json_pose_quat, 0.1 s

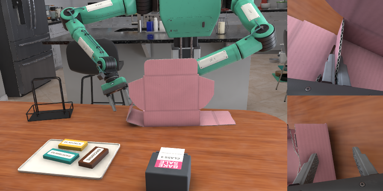R 517 -347 71, 42 33 -84, -1 -93 -37, 66. L 545 -20 19, 53 15 -84, 26 -97 -1, 3. Base. Camera 1711 -165 542, -94 -6 -33, -5 100 -5
{"right": {"position": [0.517, -0.347, 0.071], "rotation": [0.183, -0.959, 0.046, -0.211], "gripper": 0.066}, "left": {"position": [0.545, -0.020, 0.019], "rotation": [0.041, -0.950, -0.123, -0.283], "gripper": 0.003}, "base": [0.000, 0.000, 0.000]}

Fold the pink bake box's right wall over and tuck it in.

{"right": {"position": [0.516, -0.306, 0.081], "rotation": [0.248, -0.939, 0.063, -0.230]}, "left": {"position": [0.544, -0.019, 0.010], "rotation": [0.039, -0.946, -0.125, -0.297], "gripper": 0.005}}
